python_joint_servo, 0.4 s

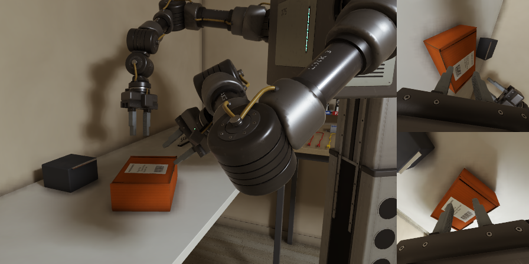R joints 102 32 -122 103 -48 7 30, 532 -189 961, 4 26 -97, -76 -62 -20, 40. L joints 51 23 -74 130 -69 -69 34, 442 12 953, 61 -47 -64, 51 -39 77, 40. Torso joints 799. Base. Camera 493 782 1191, -14 -96 -23, -99 15 0
right.servo_j([1.786, 0.559, -2.132, 1.800, -0.838, 0.128, 0.529])
right.gripper.move(0.040)
left.servo_j([0.893, 0.393, -1.289, 2.275, -1.198, -1.209, 0.589])
left.gripper.move(0.040)
torso.move(0.799)
base.move(0.000, 0.000, 0.000)

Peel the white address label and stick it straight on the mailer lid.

finish()
